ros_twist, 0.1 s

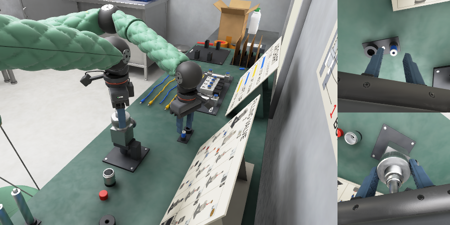R 710 -57 939, 1 0 -100, -34 94 0, 59. L 917 35 844, 0 0 -100, -71 -71 0, 39. Camera 871 -671 1378, -1 83 -56, 100 4 3

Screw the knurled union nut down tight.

right_twist: {linear: {x: 0.000, y: 0.000, z: 0.000}, angular: {x: 0.00, y: 0.01, z: -2.04}}
right_gripper: {position: 0.049}
left_twist: {linear: {x: 0.001, y: 0.003, z: -0.002}, angular: {x: 0.00, y: 0.00, z: 0.00}}
left_gripper: {position: 0.039}
